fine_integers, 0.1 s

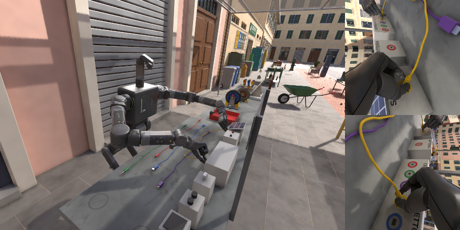R 624 -135 58, 67 -1 -74, 2 100 0, 2, tips 16 35 124, 16 58 126, 6 45 62, -10 43 56, -22 42 51. L 625 340 59, 63 -1 -77, 2 100 0, 2, tips 16 -34 124, 16 -56 125, 7 -45 63, -10 -43 56, -22 -42 51. Base. Camera 855 -923 653, -47 80 -38, 85 53 5
62400,-13527,5783,227,24050,-74,153,1649,3516,12430,1581,5809,12610,644,4529,6243,-990,4329,5563,-2190,4173,5086,62500,34006,5912,226,24546,-96,179,1620,-3405,12374,1613,-5621,12538,674,-4546,6282,-980,-4338,5550,-2188,-4209,5059,0,0,0

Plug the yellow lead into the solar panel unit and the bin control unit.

62923,-13658,5703,244,24022,-93,0,1799,6361,11130,2138,2903,11157,642,4456,6328,-990,4329,5663,-2154,4173,5086,62914,34071,5895,230,24530,-97,0,1770,-5999,11272,2118,-3021,11236,671,-4552,6281,-980,-4338,5650,-2121,-4128,5128,20,4,-2
